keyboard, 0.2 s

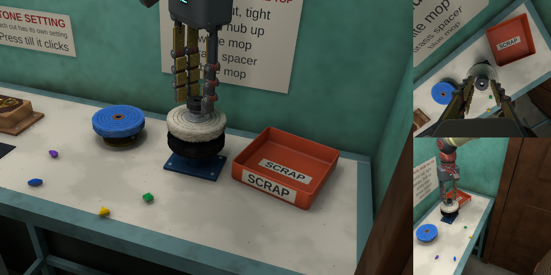R -6 281 547, 0 100 1, 60 1 -80, 43. Camera 424, 2 55 83, 100 -3 0

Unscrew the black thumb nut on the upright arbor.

> f1 e23
